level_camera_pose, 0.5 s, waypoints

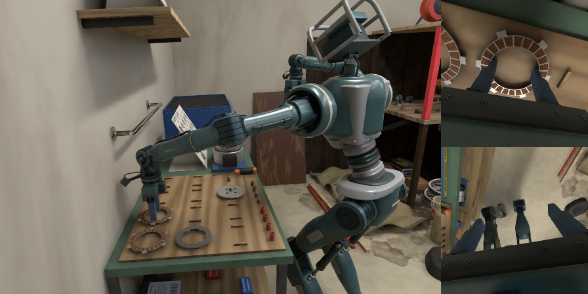R 368 249 1454, 0 100 0, 79 0 62, 110. L -251 509 876, 0 100 -1, -5 1 100, 59. Base. Camera 536, -1 30 95, 100 5 0
R592562614500600500579500562110 L437627469500600499495501600059 B500500500

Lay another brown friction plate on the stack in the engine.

L452616475500600499495501600062
